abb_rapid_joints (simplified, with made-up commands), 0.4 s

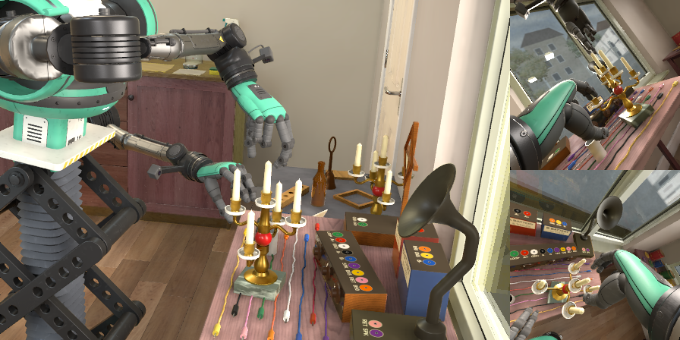R joints 107 41 -97 120 61 -98 107, 476 -115 347, 0 -1 -100, 86 -50 1, 54, tips 15 12 125, 24 81 126, 6 82 125, -10 41 61, -22 40 56. L joints -18 18 -25 121 53 -6 -49, 404 2 188, 63 -44 -64, -53 36 -77, 70, tips 15 -4 124, 24 -89 125, 7 -89 125, -10 -40 66, -22 -39 60. Torso joints 245. Base. Camera 657 -1238 703, -17 93 -32, 98 20 6
T_ROB_R: MoveAbsJ [107.4,40.8,-97.2,120.0,61.0,-98.0,107.5], v10, fine, tool0;
T_ROB_R: g_MoveTo 54.4;
T_ROB_R: Set_thumb [14.6,12.2,125.0];
T_ROB_R: Set_index [24.1,81.4,125.9];
T_ROB_R: Set_middle [6.5,81.7,125.5];
T_ROB_R: Set_ring [-10.3,40.7,61.4];
T_ROB_R: Set_little [-22.0,39.8,55.6];
T_ROB_L: MoveAbsJ [-18.4,17.7,-24.7,121.5,53.3,-6.0,-49.2], v10, fine, tool0;
T_ROB_L: g_MoveTo 70.4;
T_ROB_L: Set_thumb [15.1,-4.0,124.5];
T_ROB_L: Set_index [23.5,-89.3,125.5];
T_ROB_L: Set_middle [6.6,-89.3,125.5];
T_ROB_L: Set_ring [-10.0,-40.3,65.7];
T_ROB_L: Set_little [-21.7,-39.2,59.5];
Set_torso [244.7];
Set_base [0.0,0.0,0.0];

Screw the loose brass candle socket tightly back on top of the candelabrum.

T_ROB_R: MoveAbsJ [110.6,56.4,-93.9,133.4,64.5,-100.8,103.3], v300, fine, tool0;
T_ROB_R: g_MoveTo 70.4;
T_ROB_R: Set_thumb [14.6,3.9,124.2];
T_ROB_R: Set_index [24.1,89.0,125.8];
T_ROB_R: Set_middle [6.4,89.8,125.4];
T_ROB_R: Set_ring [-10.3,41.1,65.4];
T_ROB_R: Set_little [-21.4,39.7,58.5];
T_ROB_L: MoveAbsJ [-18.1,18.1,-25.1,120.9,53.6,-5.3,-49.1], v10, fine, tool0;
T_ROB_L: Set_thumb [15.2,-4.3,124.7];
T_ROB_L: Set_index [23.7,-89.2,125.3];
T_ROB_L: Set_middle [6.7,-89.4,125.1];
T_ROB_L: Set_ring [-10.0,-40.3,65.8];
T_ROB_L: Set_little [-21.4,-39.2,59.2];
Set_torso [246.7];
Set_base [0.0,-0.1,0.0];
